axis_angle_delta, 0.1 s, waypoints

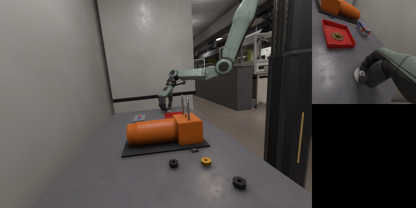R 591 -10 28, 0 0 -100, 58 81 0, 16, tips 20 39 149, 31 75 150, 8 73 150, -13 52 67. Camera 391 964 260, 27 -94 -19, -96 -26 -10

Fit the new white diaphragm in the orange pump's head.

position: -0.5 1.9 5.0; rotation: -0.15 -0.20 0.97 0.5; gripper: 0.1; thumb: 0.1 0.8 -0.2; index: -0.1 -0.5 -0.1; middle: -0.1 -0.5 -0.1; ring: 0.0 0.0 0.0
